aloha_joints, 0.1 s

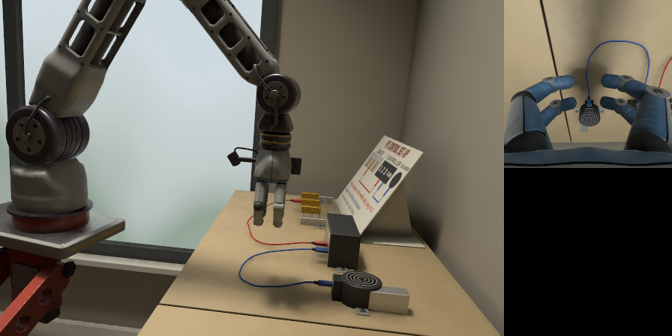R joints 85 25 112 0 43 -96, 309 -496 143, 0 1 -100, 98 21 0, 35, tips 18 -25 131, 18 25 130, -18 25 131, -18 -26 130. Torso joints 449. Base. Camera -463 -705 403, 93 30 -19, 32 -95 6
[1.478, 0.439, 1.962, -0.004, 0.746, -1.684, 0.27, 0.018, -0.025, 0.131, 0.018, 0.025, 0.130, -0.018, 0.025, 0.131, -0.018, -0.026, 0.130, 0.449, 0.000, 0.000, 0.000]

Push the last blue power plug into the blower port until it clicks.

[1.481, 0.400, 1.986, -0.004, 0.764, -1.691, 0.27, 0.018, -0.026, 0.130, 0.018, 0.026, 0.130, -0.018, 0.025, 0.130, -0.018, -0.026, 0.130, 0.449, 0.000, 0.000, 0.000]
